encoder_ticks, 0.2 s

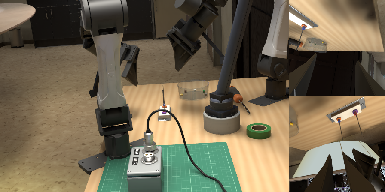R joints 77 -15 119 40 117 33, 183 -7 994, 55 41 -73, -59 81 1, 22. L joints 19 -16 131 33 49 -46, 299 122 953, 15 -75 -64, 98 21 -1, 75. Camera -750 705 1301, 81 -50 -32, -55 -83 -9
2927,1882,3399,2507,3376,2420,22,2268,1865,3541,2427,2601,1523,75

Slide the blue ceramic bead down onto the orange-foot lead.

done
